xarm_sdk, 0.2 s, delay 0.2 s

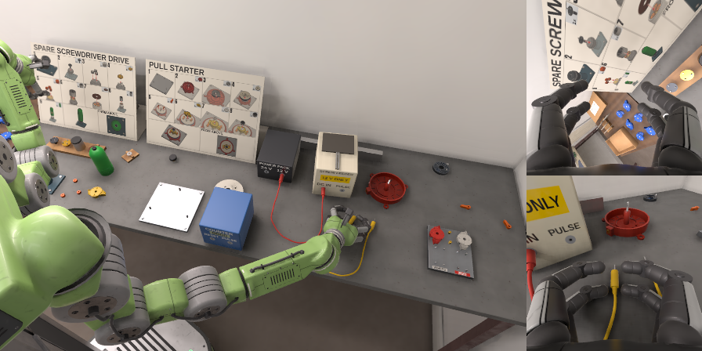R 699 -416 20, 88 3 -47, 3 -100 0, 18, tips 19 -18 129, 18 16 128, -18 16 129, -18 -16 128. L 385 637 246, 38 49 -79, -49 -62 -62, 75, tips 18 46 147, 18 -45 147, -18 -46 147, -18 45 147. Base. Camera 80 -572 981, 48 39 -79, 62 -79 -2
right.set_servo_cartesian([699.2, -416.0, 19.9, -179.8, -62.2, 1.8])
right.set_gripper_position(124)
right.move_thumb(18.6, -18.3, 129.0)
right.move_index(18.4, 16.2, 128.5)
right.move_middle(-18.4, 16.4, 128.7)
right.move_ring(-18.4, -16.5, 128.3)
left.set_servo_cartesian([384.6, 637.2, 245.7, -141.8, 0.3, -38.0])
left.set_gripper_position(507)
left.move_thumb(18.4, 45.8, 146.9)
left.move_index(18.4, -45.5, 146.7)
left.move_middle(-18.4, -45.5, 146.7)
left.move_ring(-18.4, 45.5, 146.7)
base.move(0.0, 0.0, 0.0)

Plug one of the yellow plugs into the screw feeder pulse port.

right.set_servo_cartesian([698.5, -415.3, 17.0, -179.9, -62.1, 1.9])
right.set_gripper_position(155)
right.move_thumb(18.6, -18.1, 130.7)
right.move_index(18.4, 17.7, 130.9)
right.move_middle(-18.4, 18.4, 131.1)
right.move_ring(-18.4, -18.0, 131.1)
left.set_servo_cartesian([384.3, 637.2, 245.8, -141.9, 0.3, -37.9])
left.set_gripper_position(512)
left.move_thumb(18.4, 45.6, 146.9)
left.move_index(18.4, -46.2, 146.8)
left.move_middle(-18.4, -46.2, 146.8)
left.move_ring(-18.4, 46.2, 146.8)
base.move(0.0, -0.2, 0.0)
